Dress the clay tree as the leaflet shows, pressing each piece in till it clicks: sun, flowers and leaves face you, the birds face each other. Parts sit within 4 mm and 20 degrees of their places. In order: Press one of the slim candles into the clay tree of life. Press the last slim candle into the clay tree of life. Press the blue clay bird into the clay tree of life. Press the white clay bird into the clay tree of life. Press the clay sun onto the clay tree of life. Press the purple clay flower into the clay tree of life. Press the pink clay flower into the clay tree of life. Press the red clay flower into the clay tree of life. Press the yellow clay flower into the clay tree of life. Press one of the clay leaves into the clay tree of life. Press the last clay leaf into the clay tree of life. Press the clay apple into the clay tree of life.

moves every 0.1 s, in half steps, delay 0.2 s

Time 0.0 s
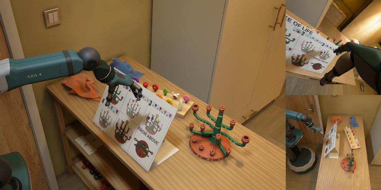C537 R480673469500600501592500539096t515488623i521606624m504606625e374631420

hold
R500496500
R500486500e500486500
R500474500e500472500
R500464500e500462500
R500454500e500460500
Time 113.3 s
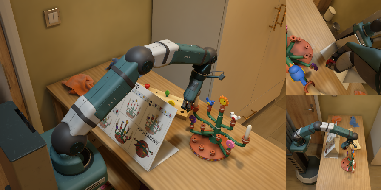C537 R553707500503598522433518428007t516536624i521558625m504558625e498629462

R550518479500510500500
R537524501500504500500
R523522512
R514516511
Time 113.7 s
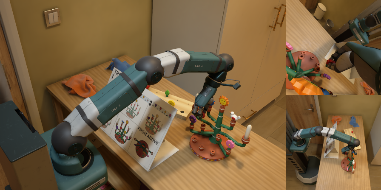C537 R565710492505598518424515437007t516536624i521558625m504558625e506639460

R507508507
R501502503501500498500
hold
hold
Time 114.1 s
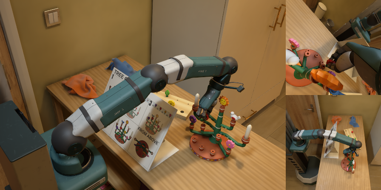C537 R567713494506598518424516437007t516536624i521558625m504558625e507643462

R502508501
R502518501
R500522500
R500518500
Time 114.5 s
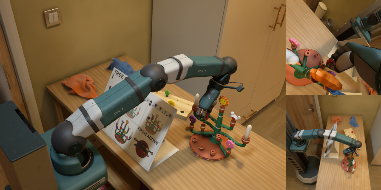C537 R567714494506598518424516437007t516536624i521558625m504558625e507644462

R501514503506496494500
R501510505510494487500
R499508506513492487500
R500508504513490487500
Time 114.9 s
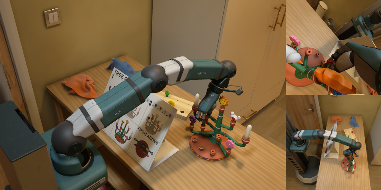C537 R568718495508598520425520436008t516536624i521558625m504558625e506641461

hold
hold
R502500501501500498500
hold
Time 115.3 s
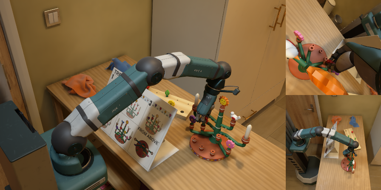C537 R568719496514595527430529434008t516535624i521558624m504558625e504635460

hold
R502506501
R503512499
R503512499
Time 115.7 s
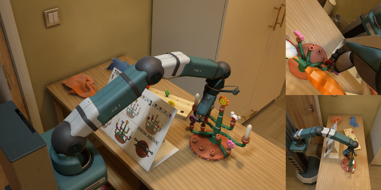C537 R567719496515595527430530435008t516535624i521558624m504558625e503635460

R502512501
Rt500513496i499495499
R503510502
hold
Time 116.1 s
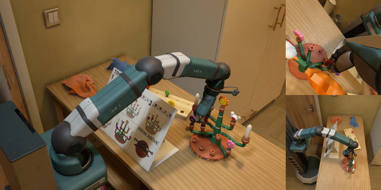C537 R567720495515595528430530435008t516535624i521558625m504557624e504635460

hold
R502502501
R502494501
R502494501
hold
Rt500512496i500492497
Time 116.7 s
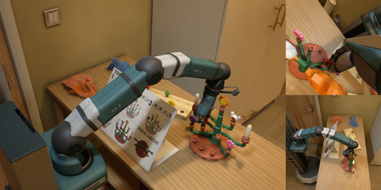C537 R568720495515595527430530435008t516535624i521559625m504558625e503635460

hold
Rt500509497i500494498m500497498
R502494501t500503500i499498500m500499500
R502492501t500499500i499501500m500501500
R498480503t500497500i499503500m500503500
R496468507500498500500t500495500i500504500m500504500
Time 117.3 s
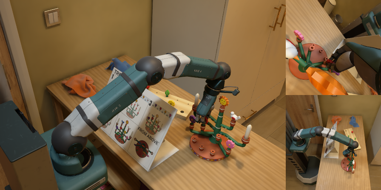C537 R568719496515595527431530434011t516534625i521561626m504560625e503635460

R489452514502492501500t499490500i500510500m500510500
R485444524504484500500i500508500
R480446532511470497500
R479454534518454497500
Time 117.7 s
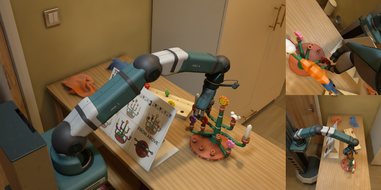C537 R565709499513595530435531431028t515526624i521569626m504568625e500631460

R483462532521446496500t500499500
R484468530520444494500
R484474530520444494500
R484478530520446491500
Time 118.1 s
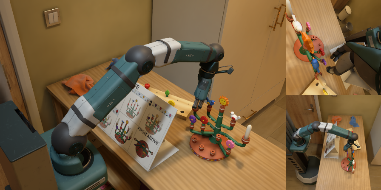C537 R560700508500588548470545416032t515524624i521570625m504570625e494623459

R487480529519446488500
R487482529517444487500
R487484529516444486500
R487486529514446485500
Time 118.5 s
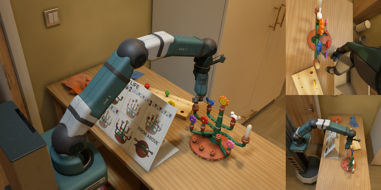C537 R557696514487582555504556417032t515524624i521570625m504570625e488617458

R487488529513446482500
R487490529511446481500
R487490529511446481500
R487492529510446480500
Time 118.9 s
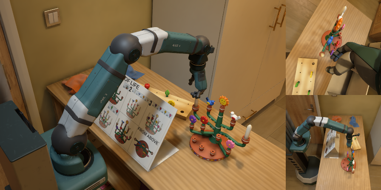C537 R554693521473579555548561436032t515524624i521570625m504570625e484613457

R486492531509446477500
R484494530507446476500
R484496530506446475500
R485498533504448474500
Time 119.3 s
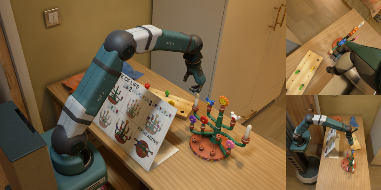C537 R551692527466581547575554461032t515524624i521570625m504570625e479609456

R484500535503448476500
R482500533501448475500
R482502533501448472500
R482506533499448471500
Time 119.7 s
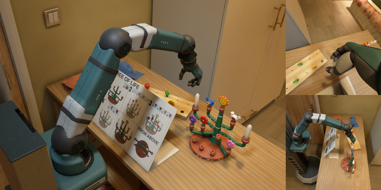C537 R547692534466588533593536501032t515524624i521570625m504570625e476608456

R481510535496448472500
R479514534496450472500
R479516534494450471500
R479520534493450470500
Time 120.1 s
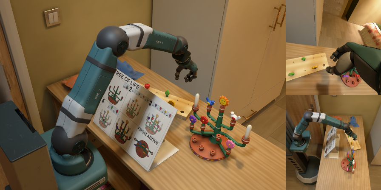C537 R543695541476595518592516536032t515524624i521570625m504570625e474608458

R480526532492450471500
R480532532490450470500
R480540530490450470500
R480548530490452470500
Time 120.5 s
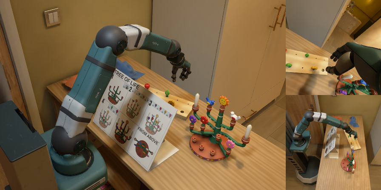C537 R540701547493600505573502568032t515524624i521570625m504570625e473609462

R481564528490460475500
R483578525493468481500
R487580518496482488500
R494576510
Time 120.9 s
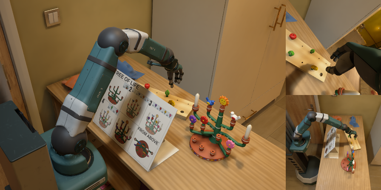C537 R537716552510600498552497585032t515524624i521570625m504570625e475614468

R497560505
R498544503500500500500
R497522501
hold
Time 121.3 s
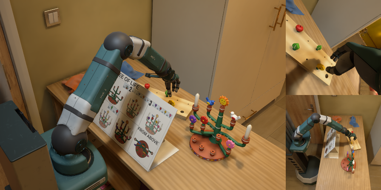C537 R537728553510599498550497586032t515524624i521570625m504570625e478620473

R500500500
R500500500
R500506500t500506500i500494500m500495500
R498534499t500512500i500488500m500489500
R498562499i500489500m500489500
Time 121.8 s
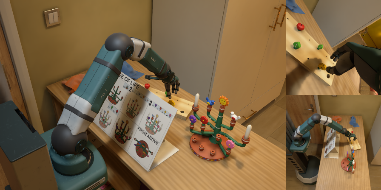C537 R537728554510599498550497586031t515524624i521570625m504570625e478621474

R500564500t501509498i500494498m500497499
R500550500t500503500i500497500m500497500
R498530499t501510497i500492498m500497499
R500516500t502521491i499484494m500492497
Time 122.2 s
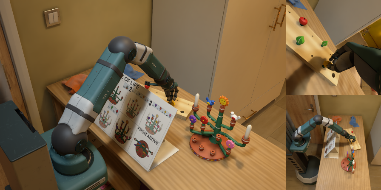C537 R537740553510599498551497586010t515536624i521559625m504561625e481627477

R500508500t503529487i499480491m500491496
Rt503523490i499484493m500493497
R498506499497492493500t502521491i498486494
R497506501494482487500t502518493i497488495m501494498
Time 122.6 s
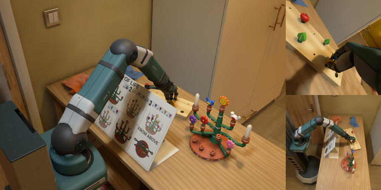C537 R537741553511599498551496586006t515536624i523557625m504559624e482628478

R497508501492478486500t502516494i499489496m501495498
R497508501492480486500t502515495i499490496
R498508499495486490500t502514495m500496498
Rt502513495
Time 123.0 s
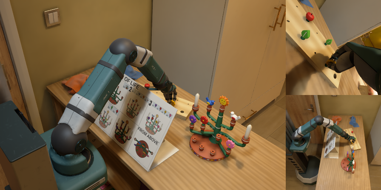C537 R536741554519598496539496592007t515536624i521557625m505559625e481628478

R500506500i500490497
Rt502515495i500489496m500495498
R501504498t502517494i499488496
R501490498t501515495i499489496
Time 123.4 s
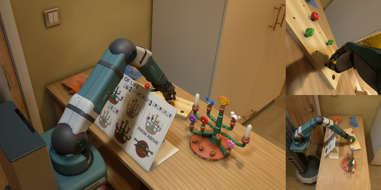C537 R536741554523597496535496593007t516536623i521557625m504559625e481628478

R501474498t501514495i499490496m500496498
R501448498t501510497i500492497m500497498
R501430494t501508498i500494498m500498499
R507416481500504500500
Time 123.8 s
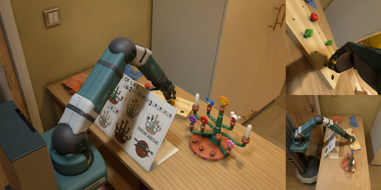C537 R536738553523597495535496593007t515536623i521557625m504559625e479624476

R513412468500506500500i499495498
R519416450501508498500
R525424440501510498500t501510497i499493498m500497499
R529434429501512498500t502511497
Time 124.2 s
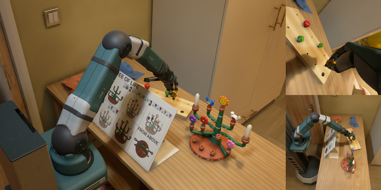C537 R538720549523597495538495592008t515535624i521558625m504559625e475613467

R531442423500514500500t502511496i500492497
R533448419500516500500t502512496i500491496m500496498
R537452417501516498500i500491497
R540458415501518498500
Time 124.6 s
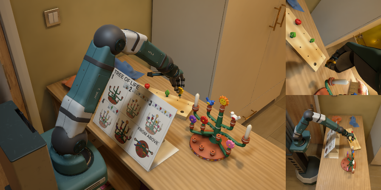C537 R543706533523597495546494588008t515536624i521558625m504559625e471605455

R543464411501518498500
R544470409501518498500
R545474408501520498500
R547480407501520498500
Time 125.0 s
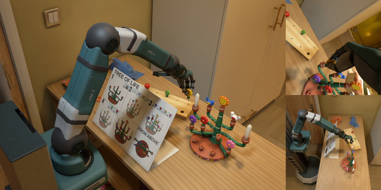C537 R552697513524597493559491580008t515536624i521557625m504559625e468600445

R551486409501520498500
R554498411499520497500
R558510413499520497500
R561528420499518497500
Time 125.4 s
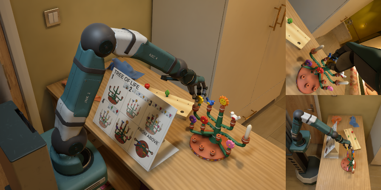C537 R562694494524597491570490571008t515536624i521557625m504559625e467598439

R561542432499516497500
R553556455501512498500
R544562478501508498500
R532554494
